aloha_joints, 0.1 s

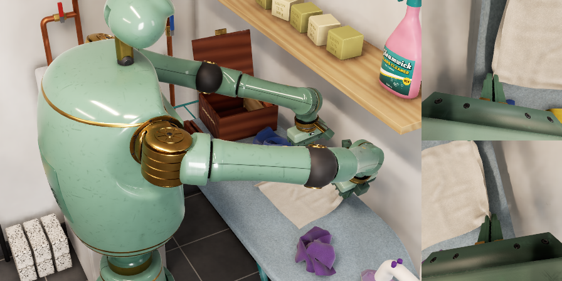R joints 87 23 -116 57 -72 52 -87, 600 -146 914, 13 39 -91, 99 2 15, 2. L joints 70 0 -73 44 85 -93 -19, 592 44 913, 12 -1 -99, -99 -2 -12, 2. Torso joints 403. Base. Camera -268 -1173 2016, 33 75 -58, 91 -41 -1
[1.228, 0.005, -1.278, 0.764, 1.491, -1.626, -0.329, 0.02, 1.515, 0.408, -2.018, 0.995, -1.262, 0.915, -1.513, 0.02, 0.403, 0.000, 0.000, 0.000]

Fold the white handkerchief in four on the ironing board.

[1.234, 0.062, -1.295, 0.906, 1.509, -1.673, -0.234, 0.00, 1.556, 0.451, -2.035, 1.095, -1.288, 0.882, -1.453, 0.00, 0.403, 0.000, 0.000, 0.000]
